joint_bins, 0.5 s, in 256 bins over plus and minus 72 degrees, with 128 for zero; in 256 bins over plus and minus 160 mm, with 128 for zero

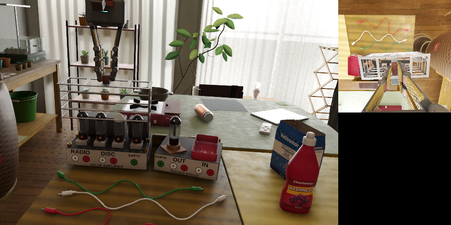R joints -19 0 23 110 1 46 -94, 463 150 303, -1 1 -100, -93 -36 0, 17. Torso joints 245. Base. Camera 863 -489 445, -31 90 -31, 94 35 6

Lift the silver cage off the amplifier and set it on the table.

132 141 139 127 127 106 123 0 128 128 128 128
